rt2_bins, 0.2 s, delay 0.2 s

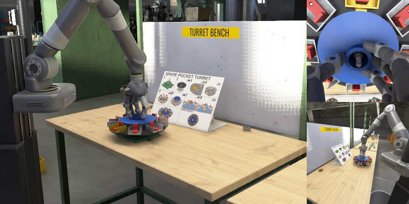R 453 191 974, 0 1 -100, -72 70 1, 48, tips 0 -35 175, 30 18 178, 0 36 178, -30 19 178. Base. Camera 675 -1547 1450, -8 97 -23, 100 8 -3

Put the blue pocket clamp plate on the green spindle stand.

0 128 128 123 128 128 128 199 128 128 128 128 128 128 128 128 128 128 128 128 128 128 128
